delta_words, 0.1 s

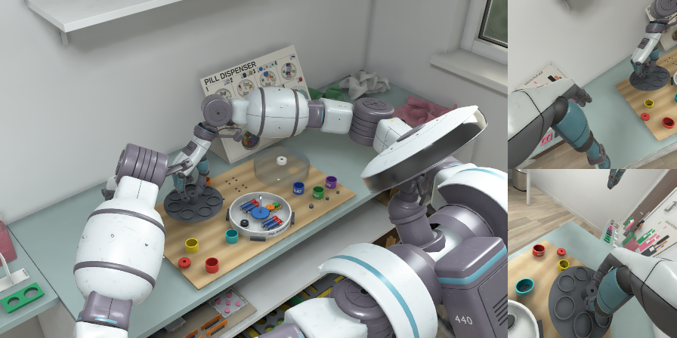R -179 1035 1286, 0 100 0, -77 1 -64, 11, tips 21 35 153, 24 79 155, 9 54 81. L -268 860 968, 0 100 0, 65 0 -76, 119, tips 22 14 152, 30 -130 154, 6 -130 154. Base. Camera 1147, 0 59 80, 100 0 0

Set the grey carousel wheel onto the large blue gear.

R right 62 up 25 away 3 tipaway 0 close 11t503523494i504478493m500500499 L right 0 tipaway 0 B500500500
